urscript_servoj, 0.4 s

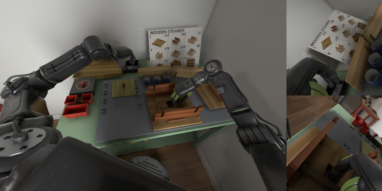R joints 60 16 -47 72 89 -100 -73, 481 -44 62, -1 3 -100, -51 86 3, 26, tips 15 27 124, 24 67 125, 7 67 125, -10 41 62, -22 40 55. L joints 57 66 -43 120 54 -65 28, 522 273 194, 33 4 -94, -90 32 -30, 27, tips 15 -25 124, 23 -68 125, 7 -68 125, -10 -40 66, -21 -39 59. Torso joints 377. Base. Head 20 51. Camera 95 28 520, 59 22 -78, 35 -94 0
servoj([1.0502, 0.2842, -0.8200, 1.2604, 1.5565, -1.7370, -1.2735]) # right
rq_move(187) # right
set_thumb([0.015, 0.027, 0.124]) # right
set_index([0.024, 0.067, 0.125]) # right
set_middle([0.007, 0.067, 0.125]) # right
set_ring([-0.010, 0.041, 0.062]) # right
set_little([-0.022, 0.040, 0.055]) # right
servoj([0.9983, 1.1492, -0.7573, 2.0932, 0.9369, -1.1377, 0.4969]) # left
rq_move(182) # left
set_thumb([0.015, -0.025, 0.124]) # left
set_index([0.023, -0.068, 0.125]) # left
set_middle([0.007, -0.068, 0.125]) # left
set_ring([-0.010, -0.040, 0.066]) # left
set_little([-0.021, -0.039, 0.059]) # left
set_torso([0.377])
set_base([0.000, 0.000, 0.0000])
set_head([0.3559, 0.8848])

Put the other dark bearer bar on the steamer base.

servoj([1.1056, 0.2993, -0.7725, 1.3155, 1.5569, -1.7292, -1.1311]) # right
rq_move(181) # right
set_thumb([0.015, 0.026, 0.124]) # right
set_middle([0.007, 0.068, 0.125]) # right
set_ring([-0.010, 0.041, 0.066]) # right
set_little([-0.022, 0.040, 0.057]) # right
rq_move(183) # left
set_thumb([0.014, -0.026, 0.124]) # left
set_middle([0.006, -0.067, 0.125]) # left
set_base([0.000, 0.000, 0.0003])
